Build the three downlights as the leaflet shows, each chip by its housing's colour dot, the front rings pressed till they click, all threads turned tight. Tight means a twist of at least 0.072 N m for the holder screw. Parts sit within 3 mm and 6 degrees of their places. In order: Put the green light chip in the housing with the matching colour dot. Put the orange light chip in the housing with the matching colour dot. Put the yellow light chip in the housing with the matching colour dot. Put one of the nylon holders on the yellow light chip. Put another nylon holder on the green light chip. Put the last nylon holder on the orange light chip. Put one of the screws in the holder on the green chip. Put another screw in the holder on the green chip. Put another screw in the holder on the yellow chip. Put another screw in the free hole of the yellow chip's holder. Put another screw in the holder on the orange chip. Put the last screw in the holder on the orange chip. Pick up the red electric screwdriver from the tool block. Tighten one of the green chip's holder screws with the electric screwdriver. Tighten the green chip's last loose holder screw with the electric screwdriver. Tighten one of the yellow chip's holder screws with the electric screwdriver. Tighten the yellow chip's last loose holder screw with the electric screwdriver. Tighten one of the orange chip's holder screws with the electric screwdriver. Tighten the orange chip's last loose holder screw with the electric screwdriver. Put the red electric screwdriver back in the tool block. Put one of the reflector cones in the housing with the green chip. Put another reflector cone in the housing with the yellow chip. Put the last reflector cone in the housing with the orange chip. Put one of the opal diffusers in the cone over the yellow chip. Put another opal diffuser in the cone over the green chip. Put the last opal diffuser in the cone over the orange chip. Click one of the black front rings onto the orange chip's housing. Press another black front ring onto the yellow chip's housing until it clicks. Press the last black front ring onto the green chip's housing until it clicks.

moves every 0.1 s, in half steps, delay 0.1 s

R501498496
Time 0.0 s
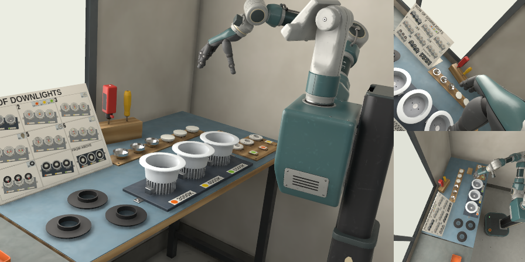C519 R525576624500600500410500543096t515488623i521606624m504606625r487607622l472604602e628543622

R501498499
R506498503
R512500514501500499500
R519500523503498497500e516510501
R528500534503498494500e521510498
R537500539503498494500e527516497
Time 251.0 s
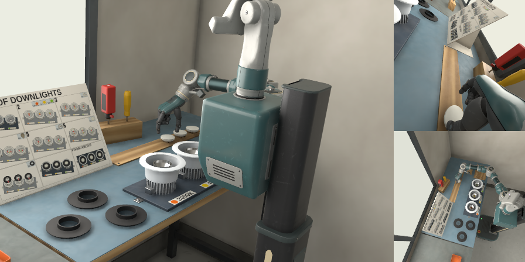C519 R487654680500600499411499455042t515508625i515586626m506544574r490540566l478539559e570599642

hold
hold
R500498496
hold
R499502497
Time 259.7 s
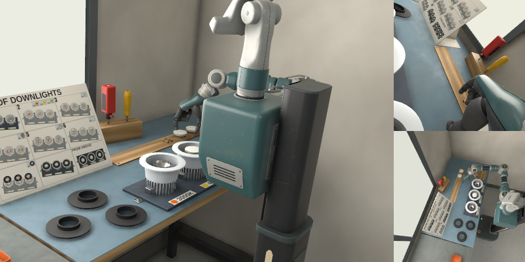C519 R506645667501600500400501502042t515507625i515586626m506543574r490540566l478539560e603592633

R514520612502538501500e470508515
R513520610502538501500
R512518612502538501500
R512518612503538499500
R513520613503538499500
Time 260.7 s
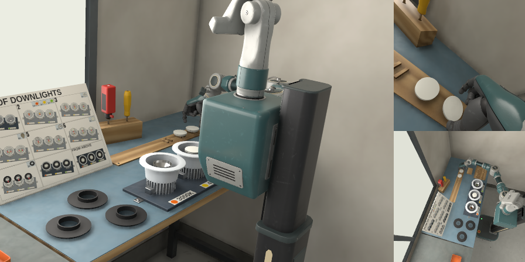C519 R512657719500600500418500557042t515507625i515586626m506543574r490540566l478539560e581598640

hold
hold
hold
R499512497501500498500
R499524497
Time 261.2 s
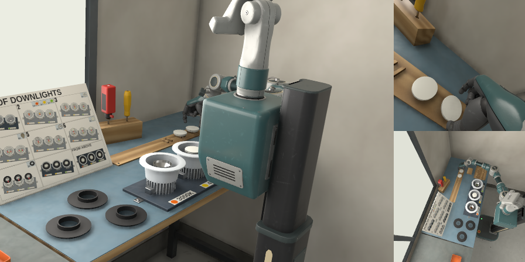C519 R512657719500600500418500557042t515507625i515586626m506543574r490540566l478539560e581598640

R499528497
R499518497
R500508496
R500502496
hold
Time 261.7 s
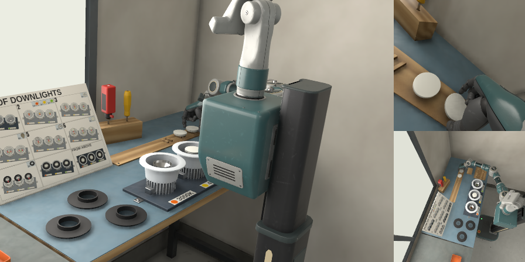C519 R512662719500600500418500557042t515507625i515586626m506543574r490540566l478539560e580600640

Rt500502500i500498500
Rt500504500i500496500
hold
Rt500503500i500496500
Rt500503500i500496500
Rt500503500i500496500
Rt500502500r500500499
Rt501508499i501492499m500500498r500500497l501500498
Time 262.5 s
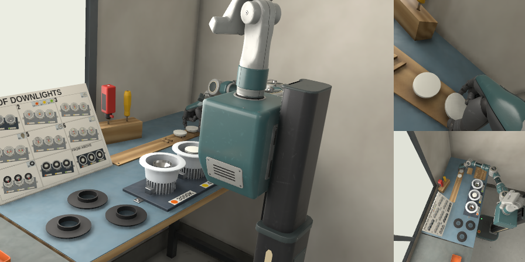C519 R512662719500600500418500557036t515511625i515581626m506543574r490540566l478539560e579600640

Rt501514498i501487498m500500497
Ri501487498m500500497r500500497l501501497
Rt501516498i501485498m500500497r500500497
Rm500500497l501500498
Rt500515498m500500497r500500497l500500498
Rm500500497r500500497l500500498
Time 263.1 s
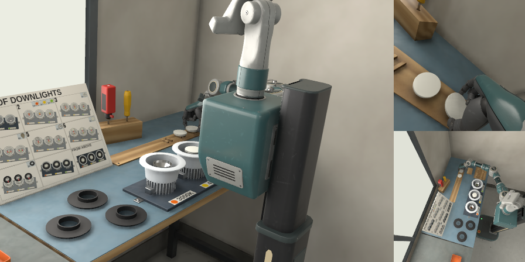C519 R511662719500600500418500557034t515513624i515580625m507544569r490540562l479540556e579600640

hold
Rm500500497r500501497l500501498
hold
hold
R500496496m500501498r499501498l500501498
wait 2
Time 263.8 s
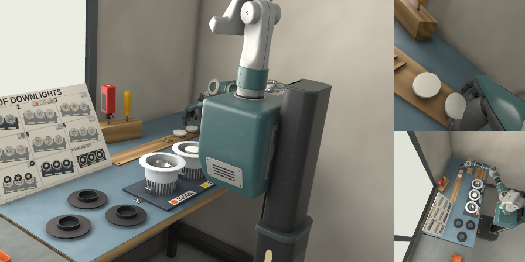C519 R512662719500600500418500557034t515513624i515580625m507544564r490541557l479541552e579600640

hold
R500480496
R502462489e505482503
R510450460500496500500
R523452427500492500500
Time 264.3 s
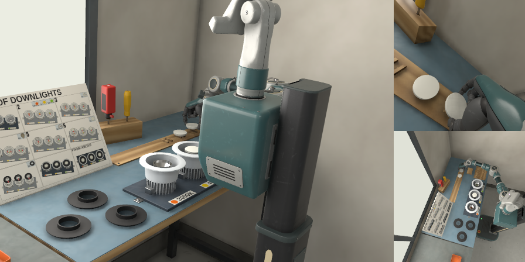C519 R512658718501600500418500557034t515513624i515580625m507545563r490542556l478542551e581598640

R532456405500488500500
R532458398500486500500
R531460395498486499500
R531460395498486499500
R531460395498486499500
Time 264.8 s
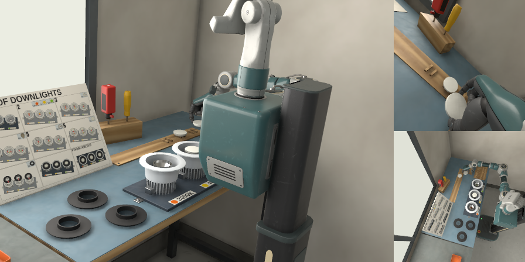C519 R519648695501600501412500548034t515513624i515580625m507545563r490542556l478542551e602592633

R531460395500486500500
R531460395498486499500
R533460396498486499500e561492453
R530460397498486499500e558496451
R530460397500486500500e555496447
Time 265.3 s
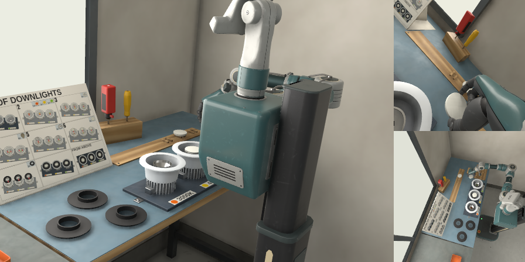C519 R527638670501600501407501537034t515513624i515580625m507545563r490542556l478542551e619588622

R531462395498486499500e551494447
R532468398498486499500e546498446
R528494412498488499500
R522522429498492499500
R512544456497494501500
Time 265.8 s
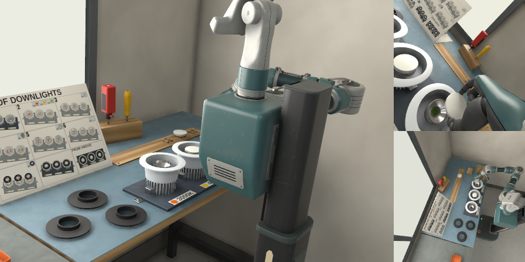C519 R535632646501600502404501527034t515513624i515580625m507545563r490542556l478542551e632587609

R505548480
R500534496
hold
hold
hold
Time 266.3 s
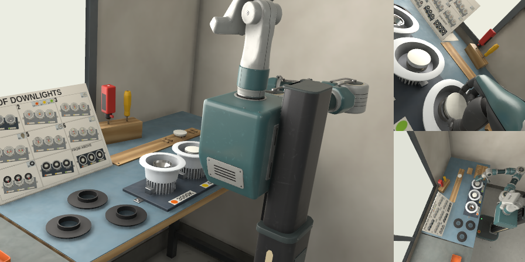C519 R536640642501600501403501525034t515513624i515580625m507545563r490542556l478542551e634586605

hold
hold
R497500501
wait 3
R500506496
R501514494499500497500
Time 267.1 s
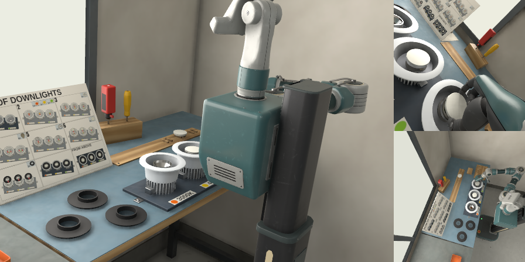C519 R536641643501600501403501525034t515513624i515580625m507545563r490542556l478542551e634586605

R502516497
R499512497t501511499i501488499r500501500
Rt500504500i500496500
Rt500499500i500501500r500499500
R499500497t500499500i500501500r500499500
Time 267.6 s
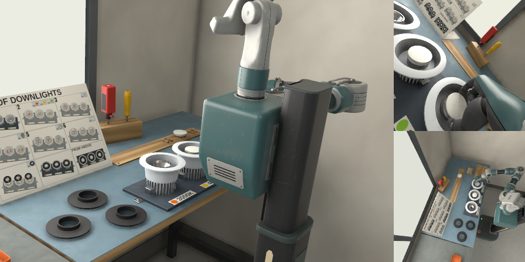C519 R536644642502600500403502525035t515512624i515581625m507545563r490542556l478542551e634586606

Rt500498500i500502500
Rt500498500i500502500
Rt500498500i500502500
Rm500499502r500500502l500499501
Rm500499506r500498503l501498503
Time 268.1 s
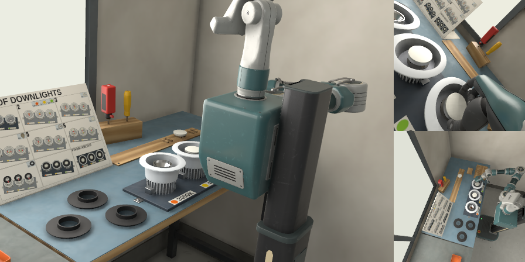C519 R536644642502600500403502525040t515509624i515584625m507545563r490541556l478542551e634586606

Rr500499506l501498505
Rm500500506r500499504l500500504
Rm500500505r500500503l500499503
Rm500500505r500500502l500500502
Rr500500502
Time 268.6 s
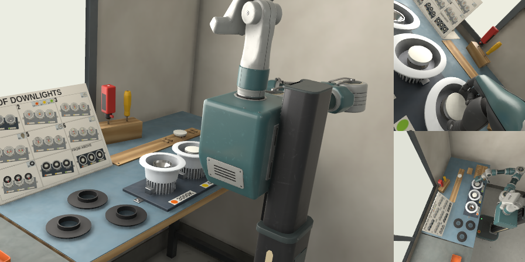C519 R536644642502600500403502525040t515509624i515584625m507543573r490540562l478539557e634586606

R499484497r500500502l500500502
R499460497r500500502
R493438508t500499500i500502500r500500502
R483432525l501500501
R467454548
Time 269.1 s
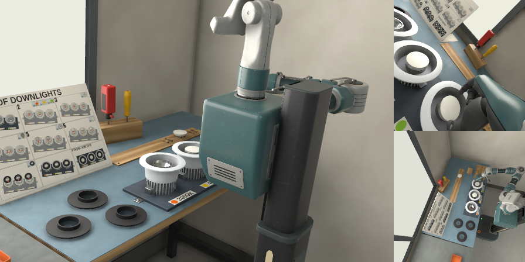C519 R535633644502600500403502525041t515508624i515585625m507543574r490540565l478539559e633586607

R454494568t500499500
R449526581500500500500
R447538585
R447538585501500503500
R447538585
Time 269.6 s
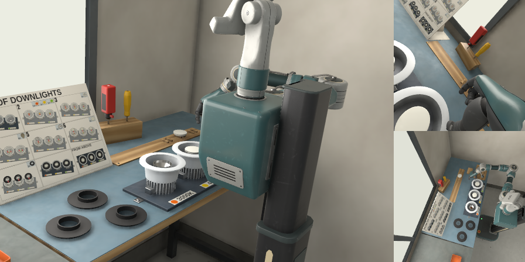C519 R522637664502600499403502525042t515507624i515586625m507544574r490540566l479539559e618588623

R447538585
R448538583
R448538583
R449538584e419516542
R447536585e413516536
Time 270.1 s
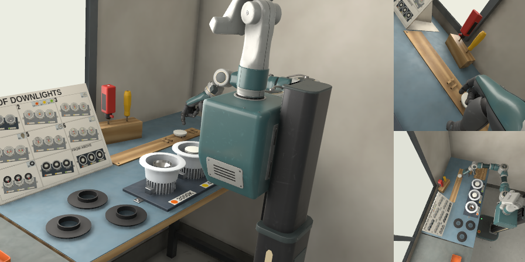C519 R510647684501600499403501525042t515507624i515586625m507544574r490540566l479539559e603592633

R447534585503502502500e404518535
R454536573
R467536555
R481528531
hold
